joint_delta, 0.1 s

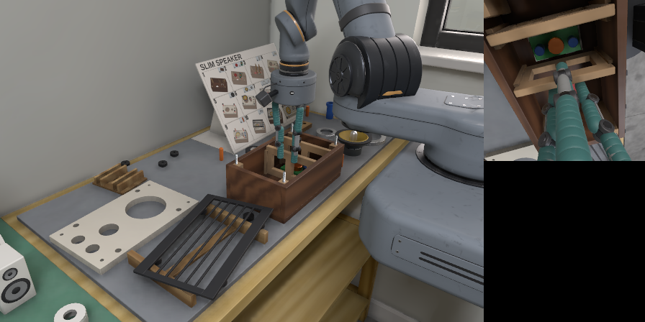R joints -7 42 30 129 -8 24 22, 447 -151 103, -1 -1 -100, -88 -48 2, 29. Torso joints 856. Base. Camera 20 584 524, 55 -70 -47, -79 -62 0

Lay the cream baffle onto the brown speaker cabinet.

R512483431491483590474500
